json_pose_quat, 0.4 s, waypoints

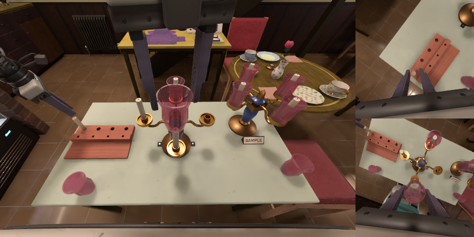R 334 6 390, 0 0 -100, 26 -96 0, 68. L 522 457 157, 15 -16 -98, -71 -71 1, 32. Base. Head 0 50. Camera 147 1 551, 64 0 -77, 0 -100 0
{"right": {"position": [0.334, 0.006, 0.390], "rotation": [0.001, 0.991, 0.133, 0.001], "gripper": 0.068}, "left": {"position": [0.522, 0.457, 0.157], "rotation": [0.044, 0.919, -0.380, 0.098], "gripper": 0.032}, "base": [0.000, 0.000, 0.000], "head": [0.000, 0.872]}

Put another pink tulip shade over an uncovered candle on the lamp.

{"right": {"position": [0.333, 0.006, 0.385], "rotation": [-0.001, 0.991, 0.133, 0.001], "gripper": 0.065}, "left": {"position": [0.522, 0.468, 0.142], "rotation": [0.041, 0.919, -0.380, 0.098]}}
